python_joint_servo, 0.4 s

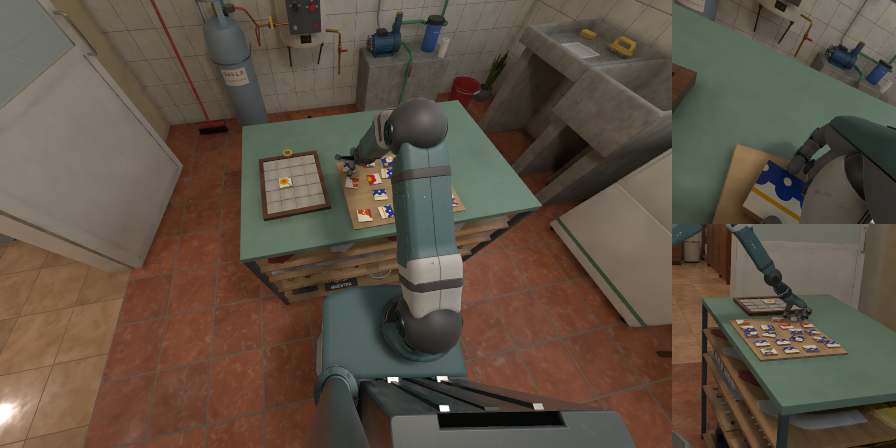R joints -7 47 97 -3 22, 693 105 12, 4 23 -97, 98 -18 0, 29, tips 16 17 108, 16 77 109, 6 44 65. Torso joints 608. Base. Camera 6 172 723, 50 -1 -87, -2 -100 0
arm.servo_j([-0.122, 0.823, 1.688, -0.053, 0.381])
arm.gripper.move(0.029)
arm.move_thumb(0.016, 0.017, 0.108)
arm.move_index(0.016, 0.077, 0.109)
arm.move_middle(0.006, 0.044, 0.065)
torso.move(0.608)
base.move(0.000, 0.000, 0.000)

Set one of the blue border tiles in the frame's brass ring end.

arm.servo_j([-0.122, 0.814, 1.689, -0.045, 0.385])
arm.gripper.move(0.030)
arm.move_thumb(0.016, 0.016, 0.109)
arm.move_index(0.016, 0.077, 0.110)
arm.move_middle(0.006, 0.044, 0.067)
